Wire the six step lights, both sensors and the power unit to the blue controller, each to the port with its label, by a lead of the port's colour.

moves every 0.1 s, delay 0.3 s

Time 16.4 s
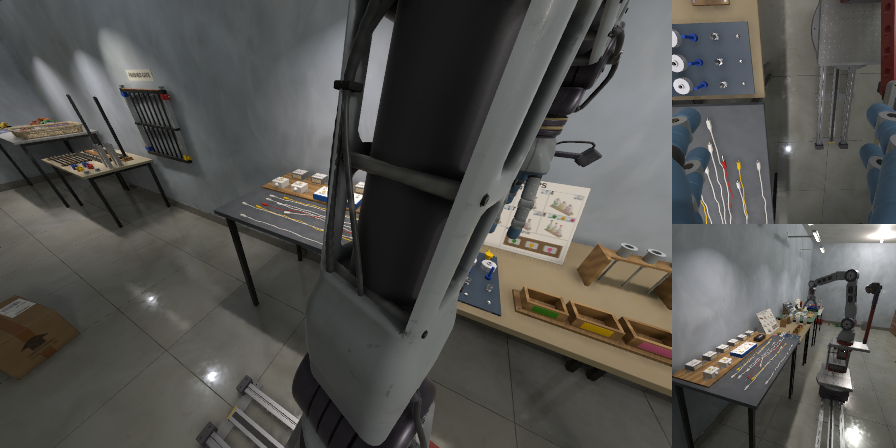C534 R586559349500600500452500412126t518426647i518574647m482574647r482426647e520473285 E439533

hold
B501500498
B504500493
B509500487
B513500480
B518501473
B522501466
B527501460
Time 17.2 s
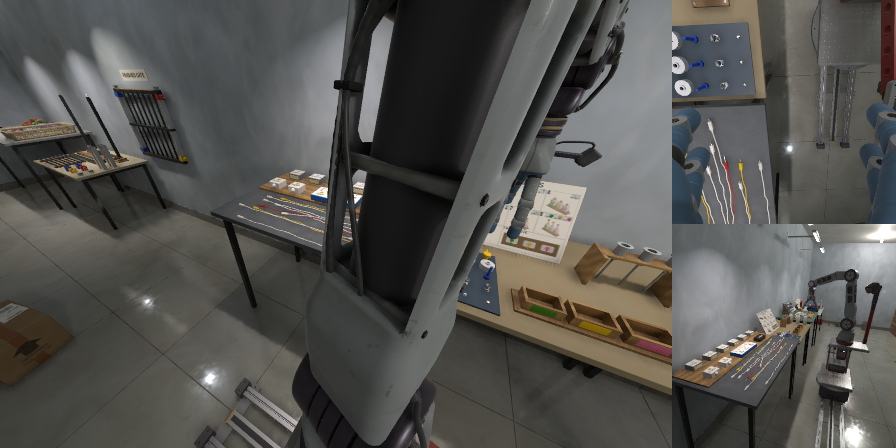C534 R586559349500600500452500412126t518426647i518574647m482574647r482426647e520473286 E439533

B531503455
B536505449
B541507444
B545509439
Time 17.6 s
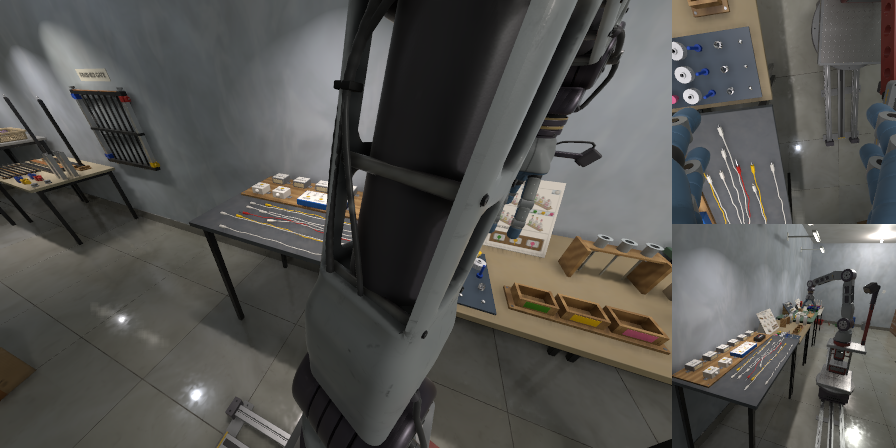C534 R586559349500600500452500412126t518426647i518574647m482574647r482426647e519473287 E439533

B549512434
B553516430
B557520427
B559525424
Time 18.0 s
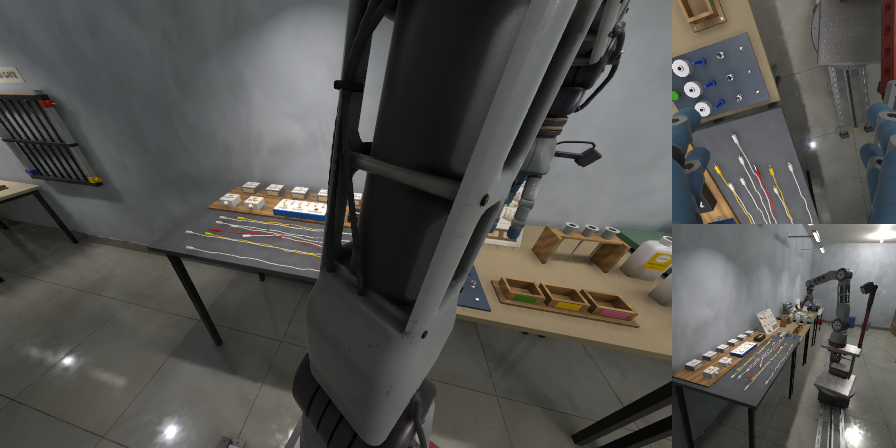C534 R586559349500600501452500412126t518426647i518574647m482574647r482426647e518473287 E439533

B560530421
B560534419
B560539417
B558543416
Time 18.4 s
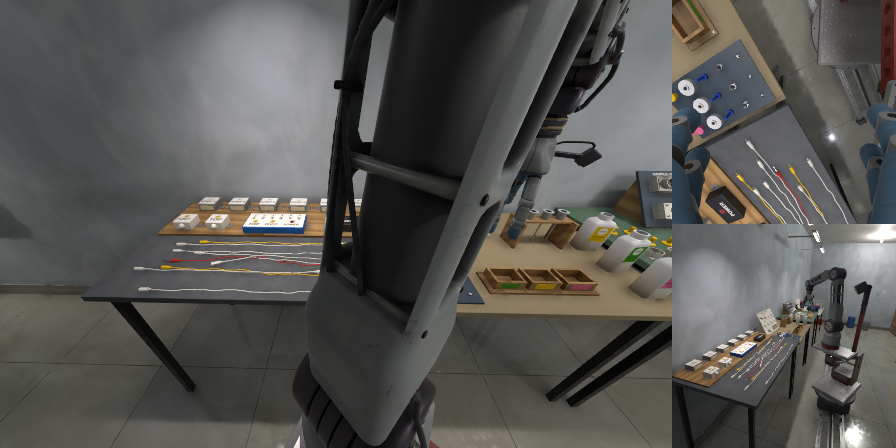C534 R586559349500600501452500412126t518426647i518574647m482574647r482426647e518473287 E439533

B556547416
B553551416
B549554417
B544555418
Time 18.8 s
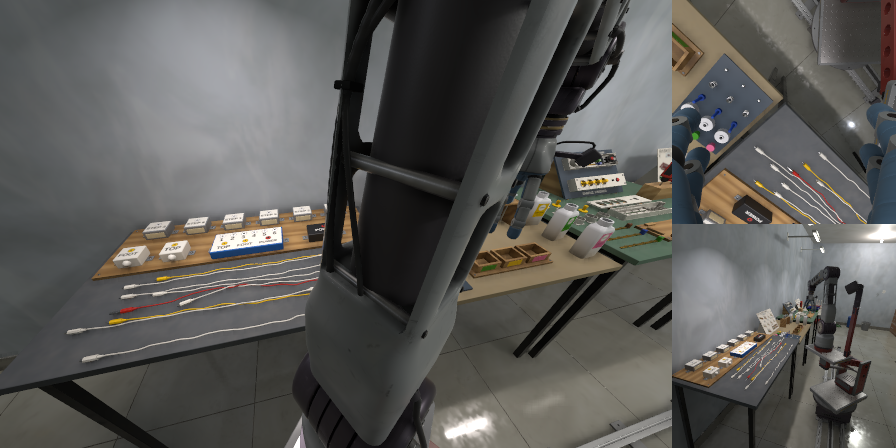C534 R586559349500600500452500412126t518426647i518574647m482574647r482426647e518473286 E439533

B539555420
B534555422
B529554425
B524552429
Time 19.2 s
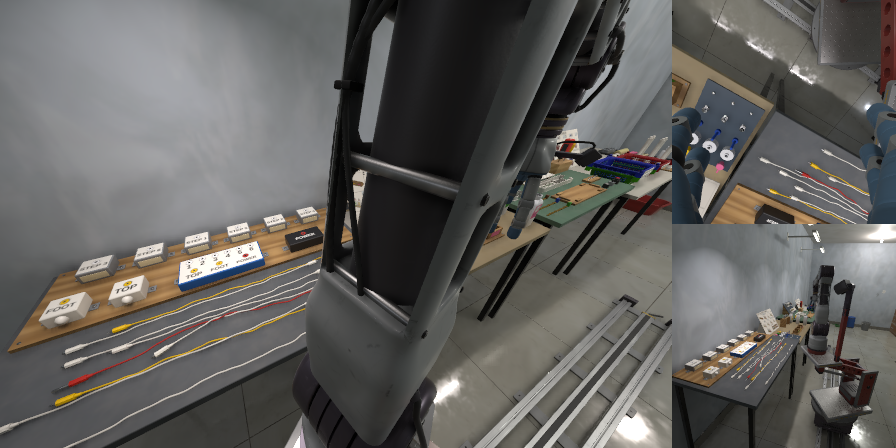C534 R586559349500600500452500412126t518426647i518574647m482574647r482426647e518473285 E439533

B519549433
B515546437
B512542441
B509537446
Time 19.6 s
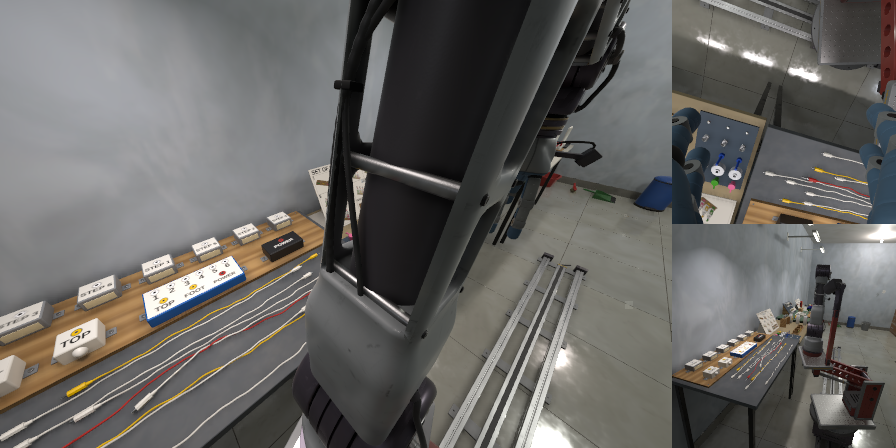C534 R586559349500600501452500412126t518426647i518574647m482574647r482426647e519473284 E439533

B506533452
B503529458
B502524464
B502519470
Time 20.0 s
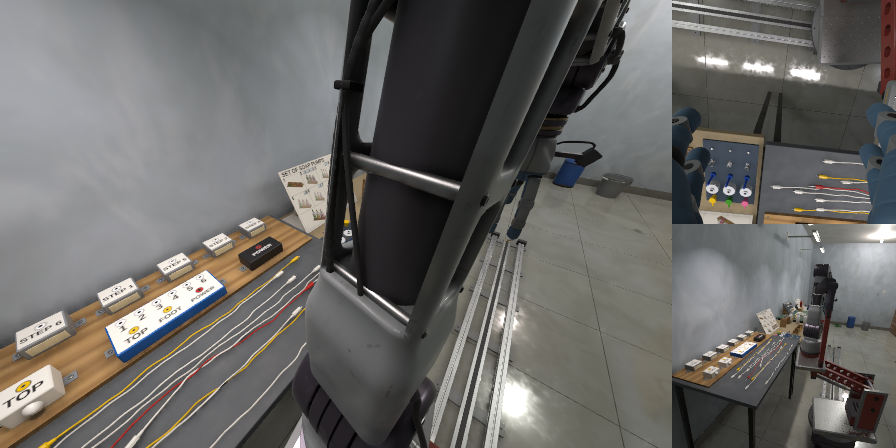C534 R586559349500600501452500412126t518426647i518574647m482574647r482426647e520473284 E439533

B501515476
B500511483
B500506490
hold
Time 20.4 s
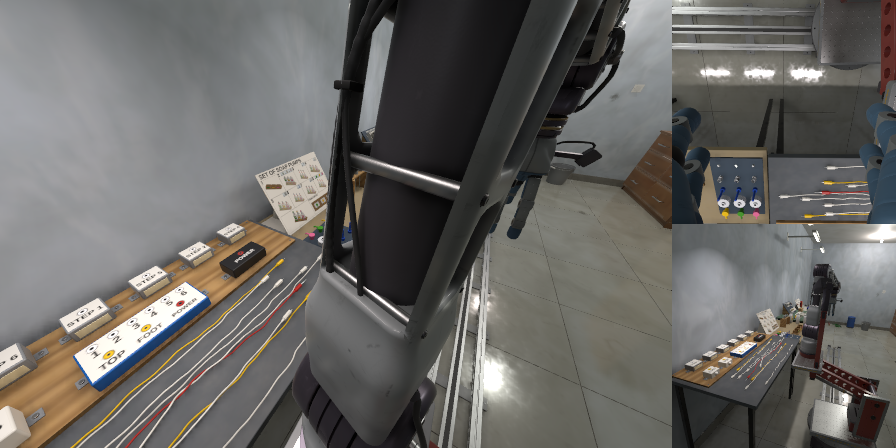C534 R586559349500600501452500412126t518426647i518574647m482574647r482426647e520473285 E439533

hold
hold
hold
hold
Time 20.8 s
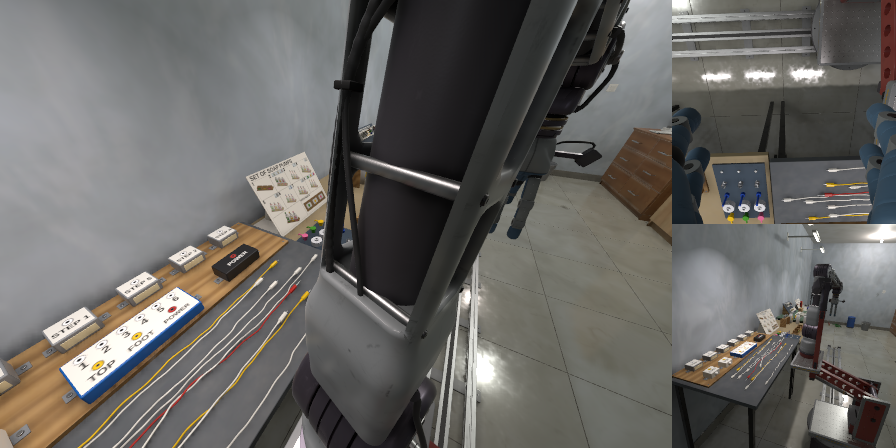C534 R586559349500600500452500412126t518426647i518574647m482574647r482426647e520473285 E439533

E509502
E533507
E566513
E599520
E623525
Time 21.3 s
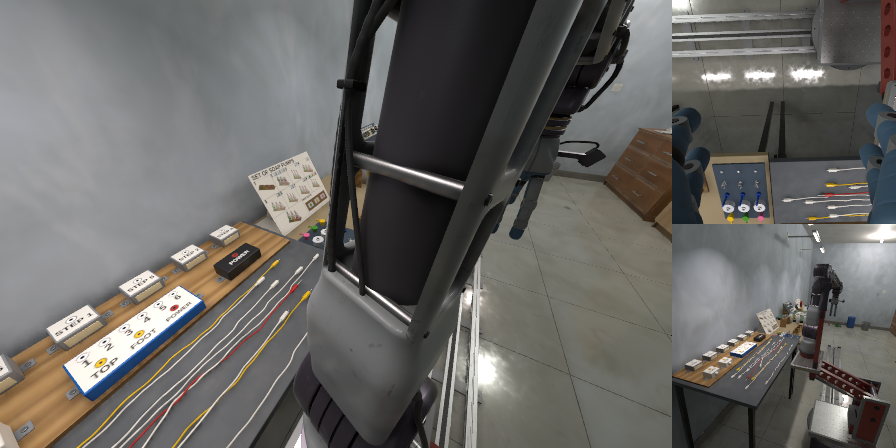C534 R591558345500600500448500414126t518426647i518574647m482574647r482426647e522473284 E441534

E635528
E633527
E615524
E585517
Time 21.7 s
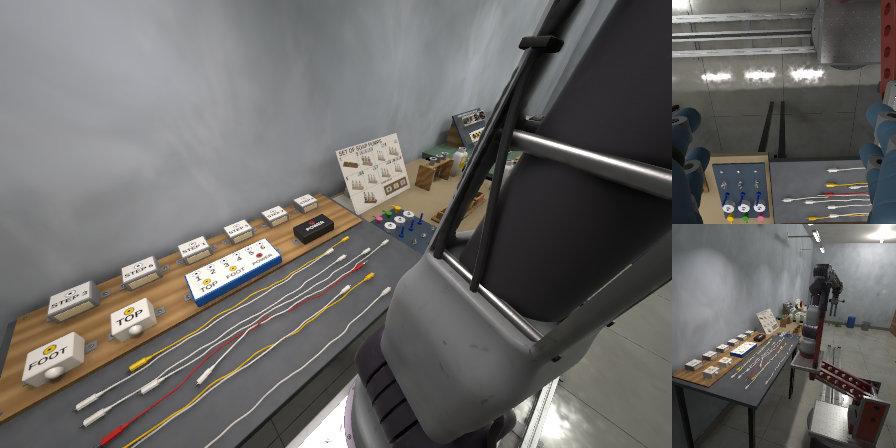C540 R636556292500600500415500447126t518426647i518574647m482574647r482426647e547471269 E469539

E549510
hold
hold
hold
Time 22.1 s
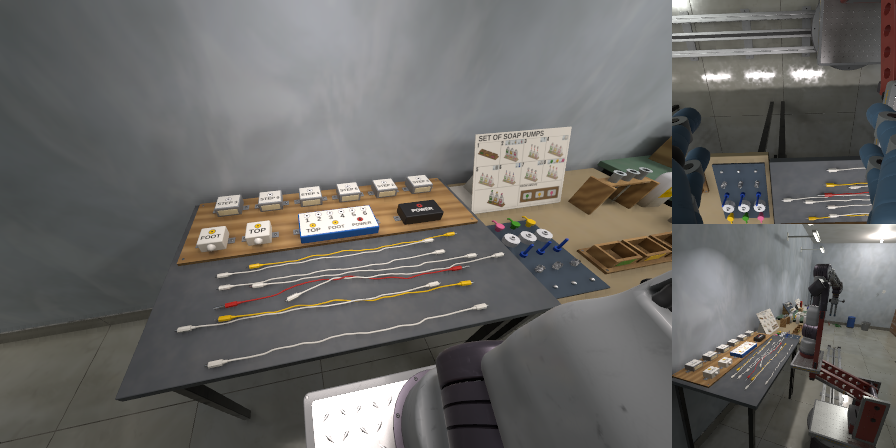C545 R651554233500600500401500487126t518426647i518574647m482574647r482426647e560469249 E493544

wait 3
R500499500
R500495499e500495499
R500489499e500488496
R500482498e500481494
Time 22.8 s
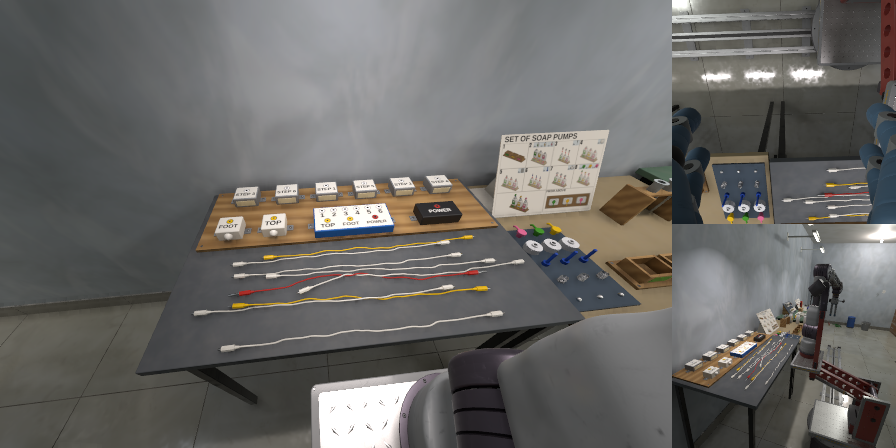C545 R651554229500600500401500489126t518426647i518574647m482574647r482426647e561469247 E494545

R500477499e499479493
R500474499e498479493
R501477500e499480492
R501480499e500480492
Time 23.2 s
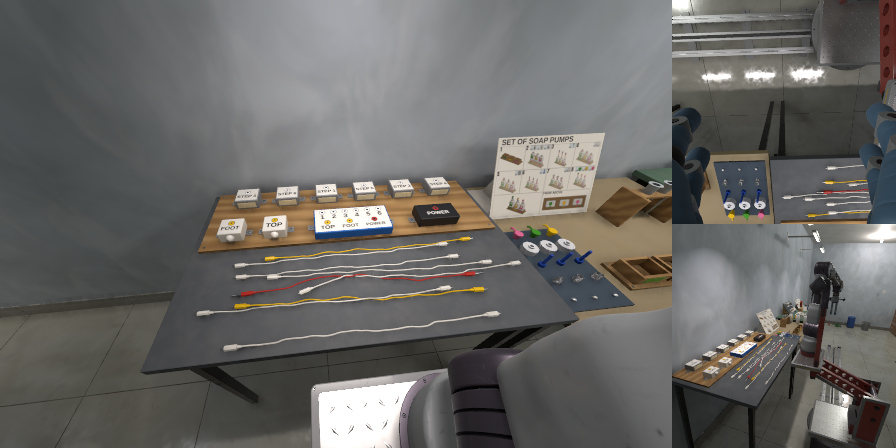C545 R651553231500600500401500489126t518426647i518574647m482574647r482426647e560467247 E494545

R500481499e499480491
R500480499e499479491
R500479500e499479490
R500480500e499479490
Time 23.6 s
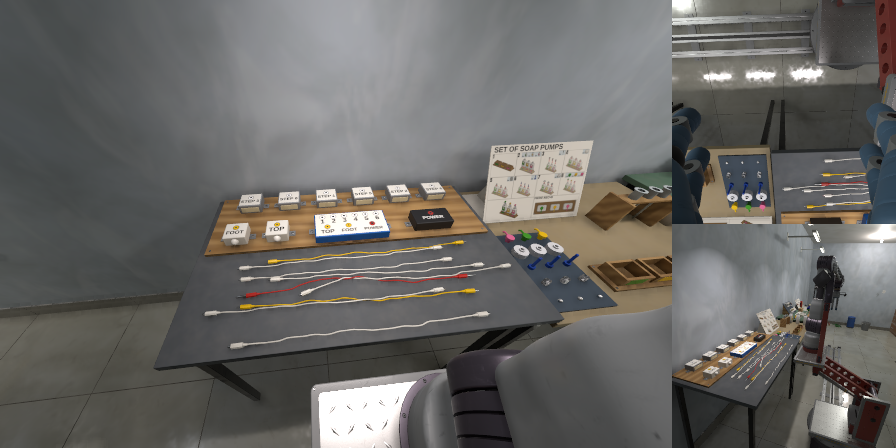C545 R650552234500600500401500489126t518426647i518574647m482574647r482426647e559467247 E494545

R500480500e499479489
R501479501e499479488
R500479501e499479488
R500483502e500479487
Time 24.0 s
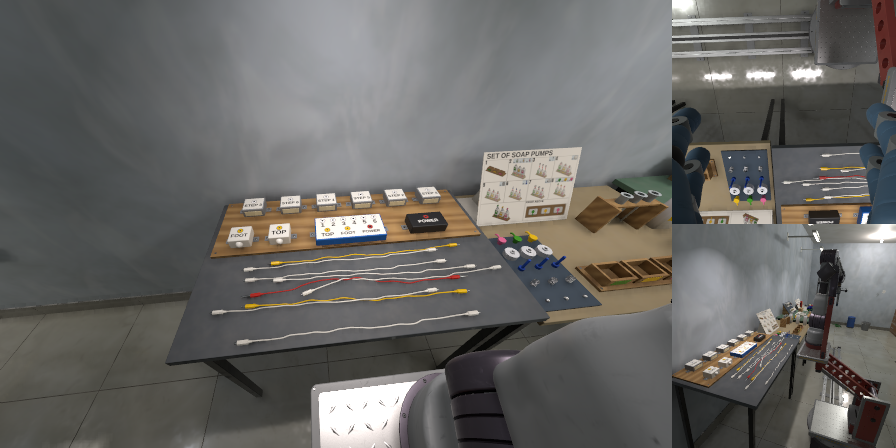C545 R650552239500600500401500489126t518426647i518574647m482574647r482426647e558467248 E494545

R500489503e501482489
R500496503
hold
hold
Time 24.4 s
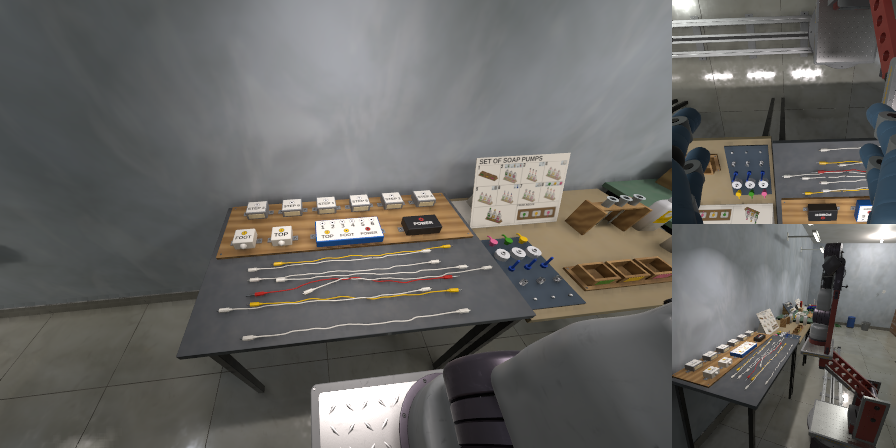C545 R649553246500600500401500489126t518426647i518574647m482574647r482426647e558467249 E494545

hold
hold
hold
hold
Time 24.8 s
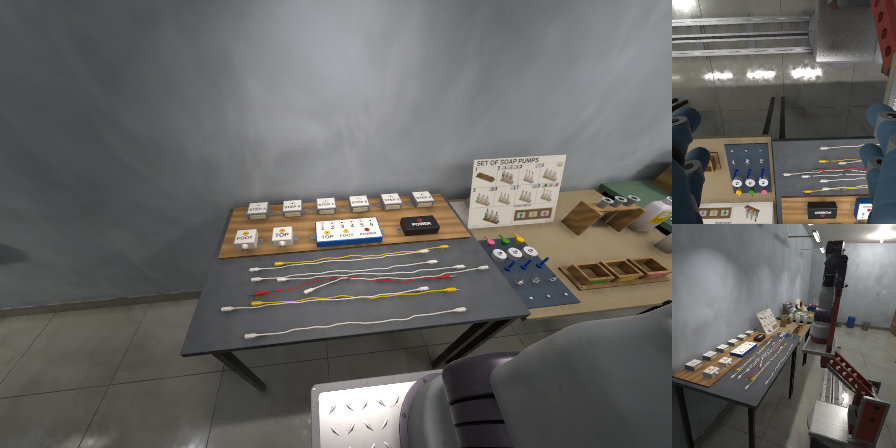C545 R649554247500600500401500489126t518426647i518574647m482574647r482426647e557468249 E494545

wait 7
R499503503499496501500t500502500i500498500m500498500r500502500
R499506508499492502500t500506500i500494500m500494500r500506500
R498510514498486503500t500509500i500491500m500491500r500509500
R496514518497479504500t500510500i500490500m500490500r500510500
R494519523497473506500t500509500i500490500m500490500r500510500
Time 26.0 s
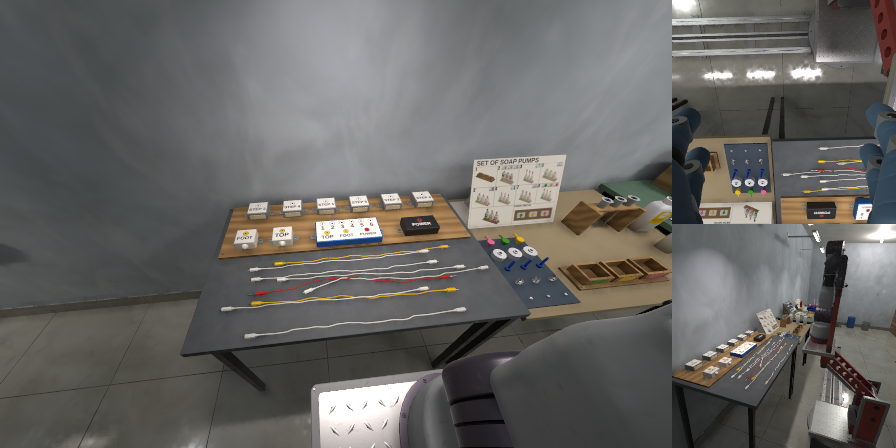C545 R649555248499600499401499485126t518427647i518572647m482572647r482428647e558468250 E494545

R493521527496469507500t500507500i500490500m500490500r500510500
R491522528496466507500t500506500i500489500m500489500r500511500
R489522528496465508500t500505500i500489500m500489500r500511500
R489522527496466509500t500506500i500489500m500489500r500511500
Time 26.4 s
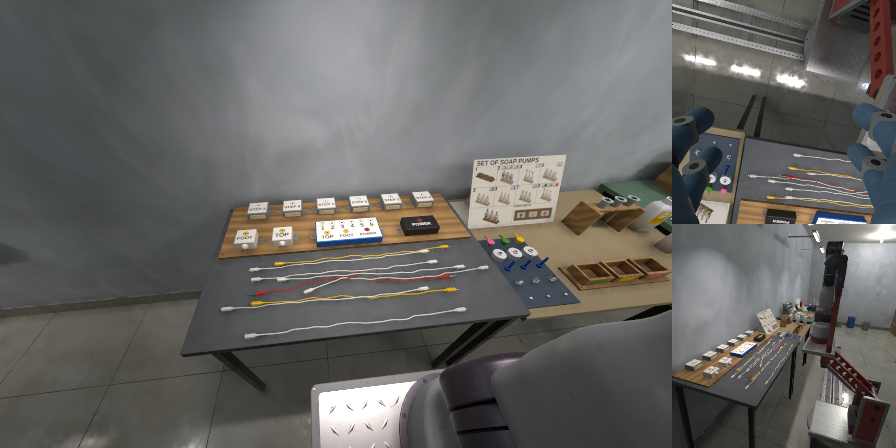C545 R647562257493600494412491453104t518440647i518560647m482560647r482440647e563469252 E494545

R488521527497466509500t500507499i500489495m500489495r500511495
R486520525497466509500t500508500i500489491m500489491r500511491
R485519525497466509500t500508499i500489487m500489487r500511487
R485519524496466510500t500509495i500490488m500490488r500510488
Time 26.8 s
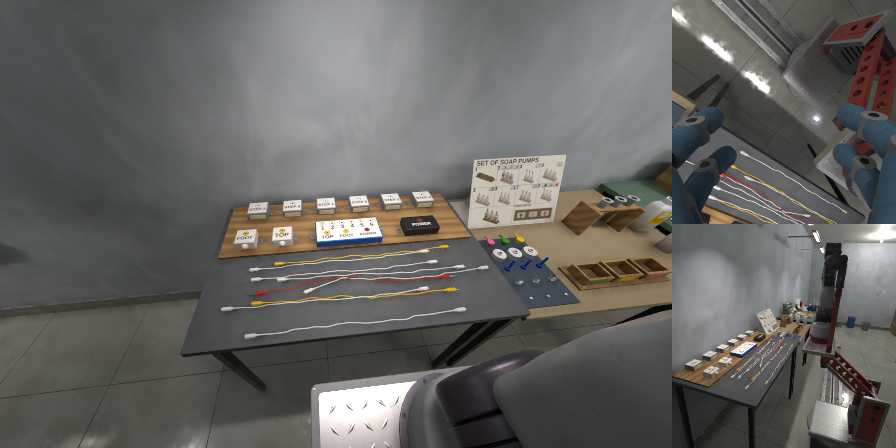C545 R642571268487597482449478417084t518447647i518547647m482547647r482453647e568470256 E494545

R484518522496466510500t500509492i500490492m500490492r500510492
R484518521496466510500t500509489i500490496m500490496r500510496
R483517520496467511500t500509489i500491499m500491499r500509499
R483517520496467512500t500510492i500495500m500495500r500505500
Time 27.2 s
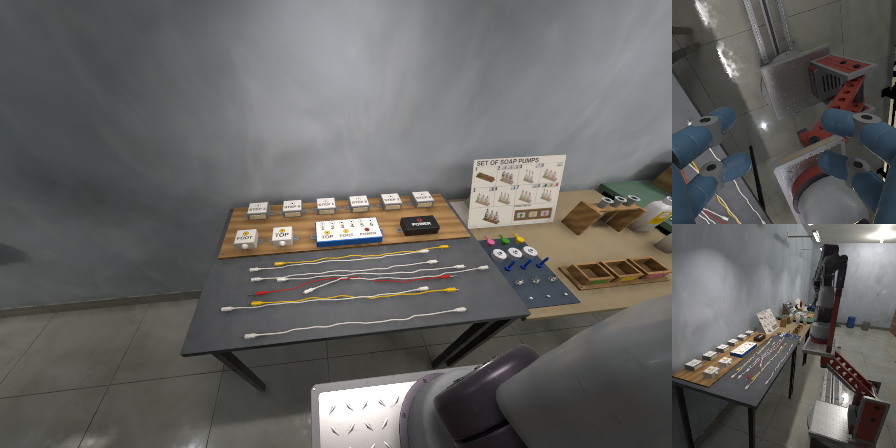C545 R635580279486594469501468405058t518458644i518532633m482532633r482468633e572471262 E494545

R482515518496467512500t500509496i500495500m500495500r500505500
R481515517495467512500t500507499i500496500m500496500r500504500
R482515517495467512500t500505500
R482515516494467513500t500506500
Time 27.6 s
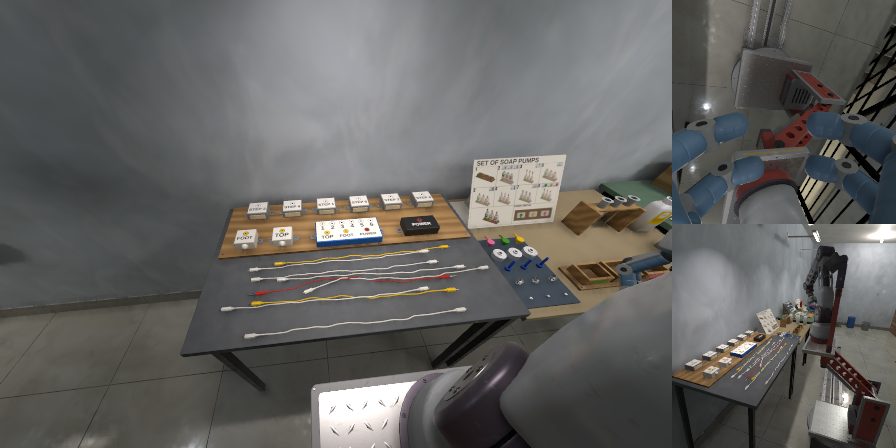C545 R628587287490589456552467421036t518470631i518523631m482523631r482477631e574473270 E494545

R483513515494468513500t500503499i500497499m500497499r500503499
R484513515493468513500t500507496i500489495m500489495r500511495
R484513514493468513500t500502500i500501500m500501500r500499500
R485513514492468513500t500501501i500503501m500503501r500497501
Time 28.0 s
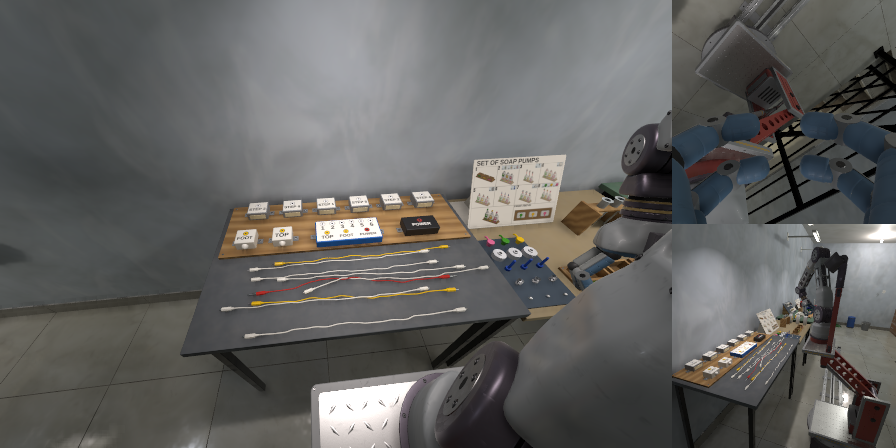C545 R620593294499584445588475460025t518478631i518519631m482519631r482481631e574475279 E494545

R486512513492468514500
R486512514491469514500
R487511513490469514500
R488511514490469514500
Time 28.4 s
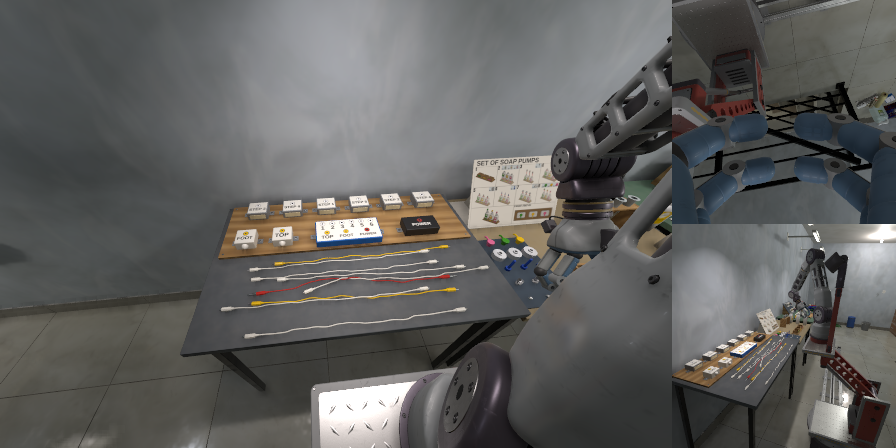C545 R613599300512578438599492510021t518481630i518518630m482518630r482482630e573478288 E494545

R489510514489469514500
R489511515488470514500
R489511516488470514500
R490511516487470514500
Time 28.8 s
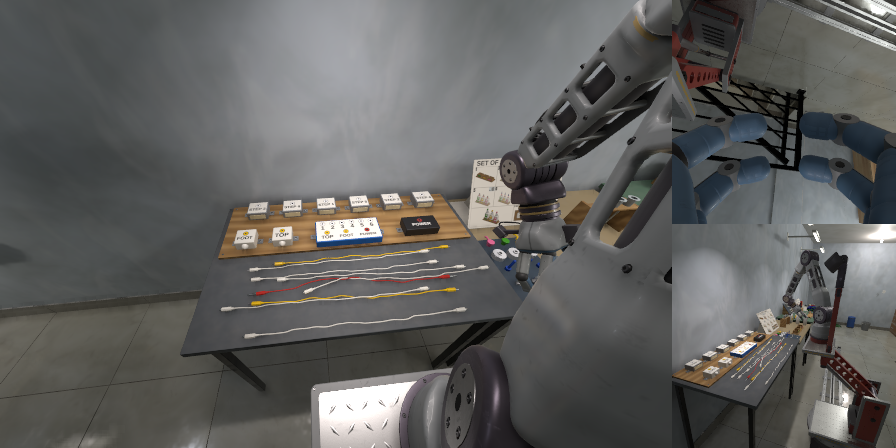C545 R608603306526572436583517553022t518481631i518519630m482519630r482481630e569481297 E494545

R491511517486470513500
R492511519486470513500
R492511519485471513500
R493512521484471513500
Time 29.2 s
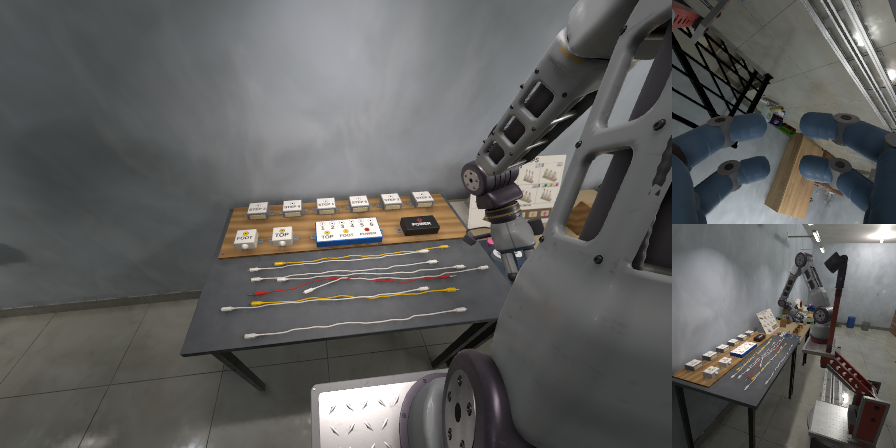C545 R604608312541566438545544577022t518481631i518519630m482519630r482481630e564486307 E494545

R494513523484471513500
R495512524483471512500
R495513526482471512500
R496514527482472512500
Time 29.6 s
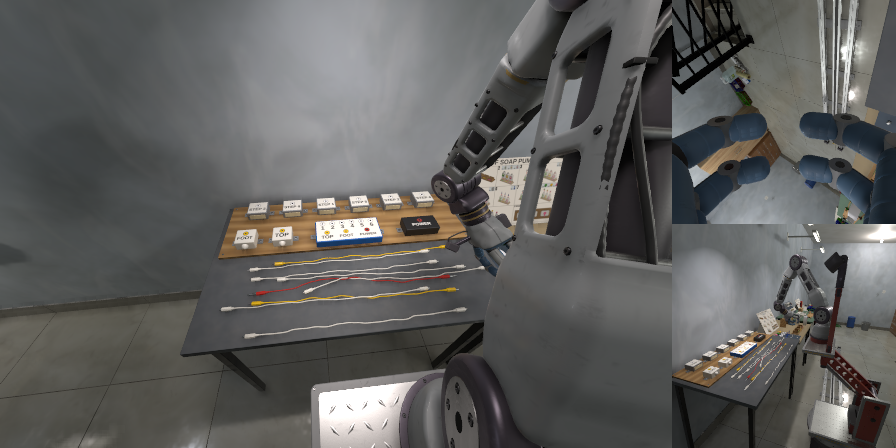C545 R601613322556562444499567574022t518481631i518519630m482519630r482481630e559491315 E494545

R496515528481472511500
R496515529480472510500
R495515530480472509500
R494516530480472509500
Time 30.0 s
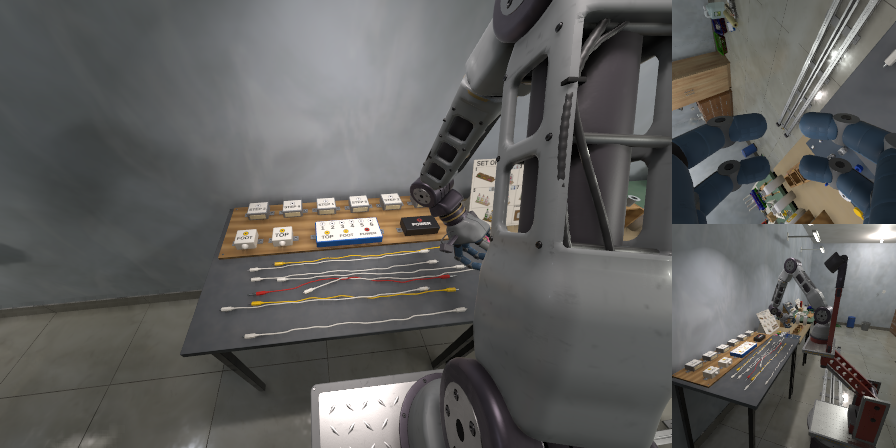C545 R599619333567559454460580544022t518481631i518519630m482519630r482481630e554497323 E494545

R493517530479472508500
R492517529478473507500
R490517529477473506500
R489517529477473505500
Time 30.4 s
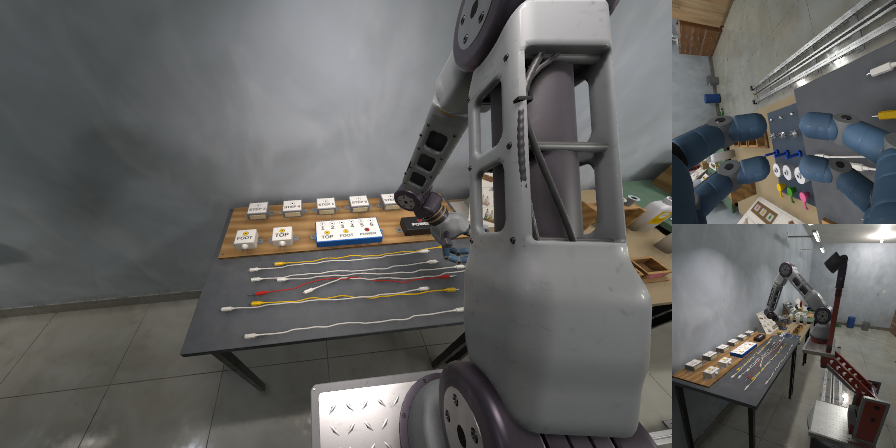C545 R597626347576556467439580497022t518481631i518519630m482519630r482481630e549505331 E494545

R488518528477473505500
R486519527477473504500
R485519527477473503500
R484519526476473502500
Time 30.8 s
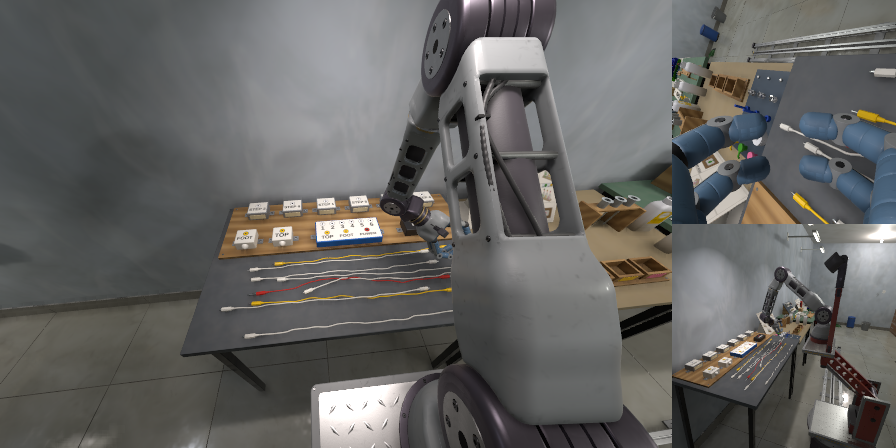C545 R593633360582553480445564447022t518481631i518519630m482519630r482481630e543513337 E494545

R484519525476473500500
R482520524476474499500
R482521522477476499500
R484523519481479499500
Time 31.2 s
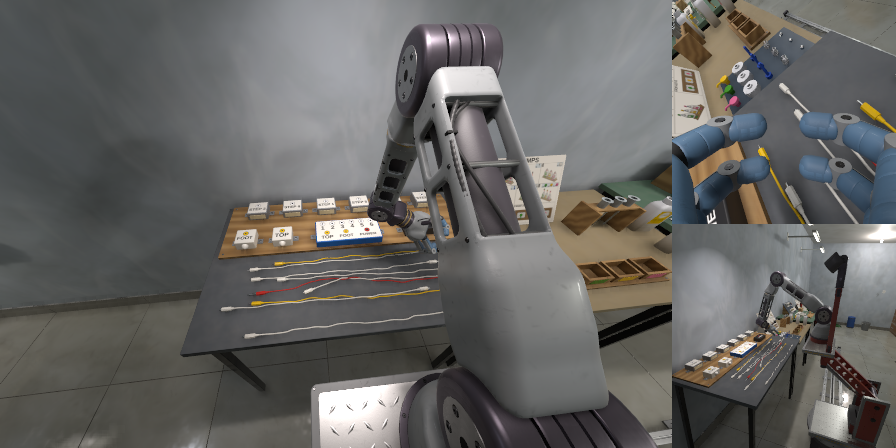C545 R586641372585552495473536411022t518481631i518519630m482519630r482481630e537522342 E494545

R488525515485484499500
R492524509491490499500
R497520503
R499512500
